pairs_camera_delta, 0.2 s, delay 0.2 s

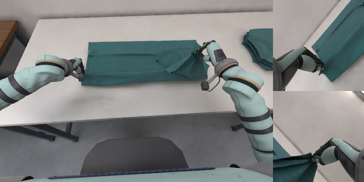R 240 -153 503, -16 -28 95, -15 -94 -31, 0, tips 13 30 105, 18 40 105, 3 37 104. L -250 -84 602, 0 41 91, -3 91 -41, 0, tips 13 -33 105, 18 -41 105, 3 -39 104. Base. Head -3 56. Camera 1372, 1 -47 -88

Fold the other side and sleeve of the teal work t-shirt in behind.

R: position x=-4 y=-41 z=+32 rotation rx=-10.8 ry=+2.9 rz=+0.5 thumb thumb_x=+4 thumb_y=+31 thumb_z=-16 index index_x=-3 index_y=-20 index_z=-10 middle middle_x=+1 middle_y=-7 middle_z=-5 | L: position x=-1 y=-19 z=+10 rotation rx=-2.9 ry=+0.0 rz=+0.0 thumb thumb_x=+4 thumb_y=-33 thumb_z=-18 index index_x=-3 index_y=+22 index_z=-12 middle middle_x=+1 middle_y=+8 middle_z=-5 | base forward=+0 left=+0 turn_left=+0.0
